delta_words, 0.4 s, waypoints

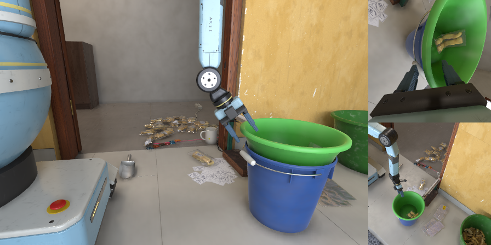R 213 222 645, 59 80 -8, 79 -60 -9, 60. Camera 534, 0 28 96, 100 0 0

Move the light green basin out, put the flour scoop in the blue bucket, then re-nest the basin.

R right 11 down 14 near 1 tipaway 0
